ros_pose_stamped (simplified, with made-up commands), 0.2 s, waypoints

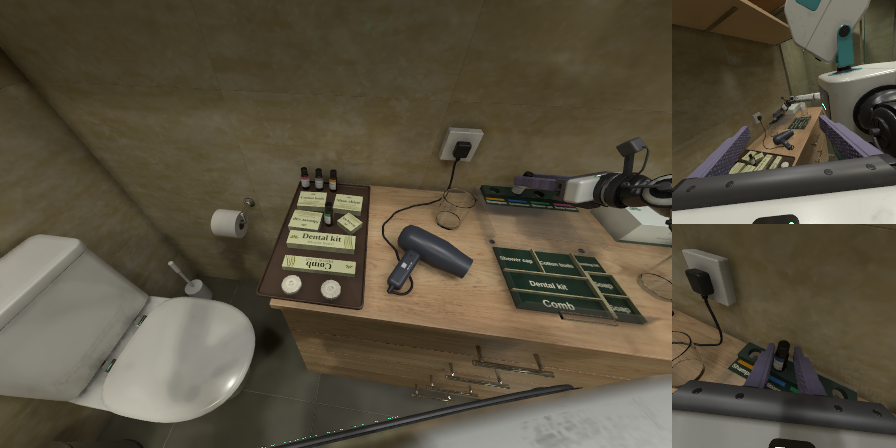R 565 -614 107, 87 4 -50, 5 -100 0, 35. L 249 255 383, 18 -98 -7, -98 -17 -9, 128. Base. Camera 148 -13 489, 66 -11 -74, -17 -99 0
right_pose: {position: {x: 0.5649, y: -0.6145, z: 0.1074}, orientation: {x: -0.865, y: -0.024, z: -0.501, w: 0.012}}
right_gripper: {position: 0.0352}
left_pose: {position: {x: 0.2491, y: 0.2548, z: 0.3830}, orientation: {x: 0.540, y: -0.493, z: 0.544, w: 0.412}}
left_gripper: {position: 0.1280}
base: {forward: 0.0000, left: 0.0000, turn_left: 0.000}

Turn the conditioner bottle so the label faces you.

right_pose: {position: {x: 0.5665, y: -0.6131, z: 0.1163}, orientation: {x: -0.885, y: 0.046, z: -0.462, w: -0.023}}
left_pose: {position: {x: 0.2494, y: 0.2548, z: 0.3829}, orientation: {x: 0.540, y: -0.493, z: 0.544, w: 0.412}}
